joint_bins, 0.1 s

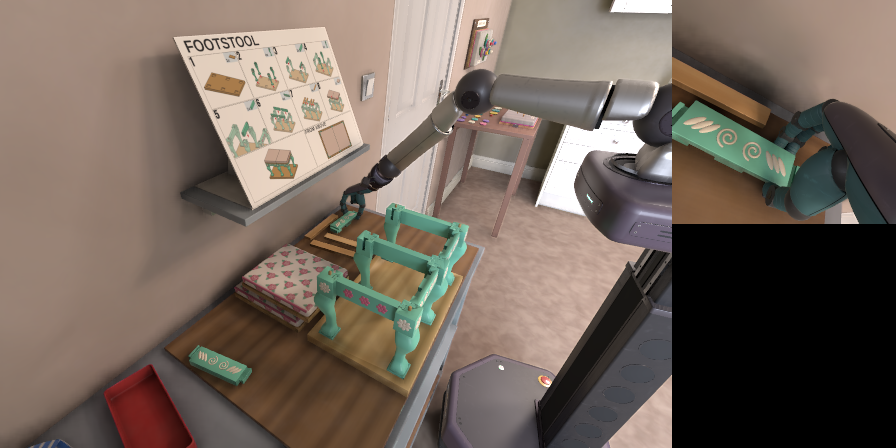R joints 15 91 -11 49 -96 -14 108, 725 -195 27, 3 12 -99, 96 -27 0, 33, tips 15 21 124, 23 70 125, 7 70 125, -9 40 59, -21 40 53. Torso joints 866. Base. Camera 411 785 659, 30 -78 -55, -93 -36 1

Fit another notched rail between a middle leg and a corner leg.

128 123 129 133 129 128 126 50 128 128 128 128 128 128 128 128 128 128 128 128 128 128 128 128 128 128 128
